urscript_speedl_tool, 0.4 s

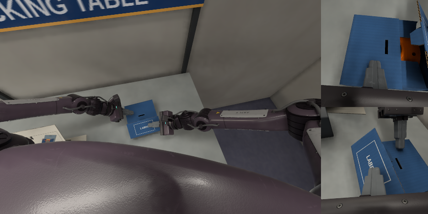R -49 681 256, -81 58 11, -4 -24 97, 0. L -163 708 338, 65 74 20, 29 1 -96, 0. Base. Head 12 62. Camera 773, 0 88 47, 100 0 0

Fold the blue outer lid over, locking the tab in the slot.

speedl(in_tool([-0.004, 0.057, 0.029, -0.17, -0.14, 0.64]), a=5) # right
rq_move(255) # right
speedl(in_tool([0.000, 0.000, 0.000, 0.00, 0.00, 0.00]), a=5) # left
rq_move(255) # left
set_base([0.000, 0.000, 0.000])
set_head([0.00, 0.00])
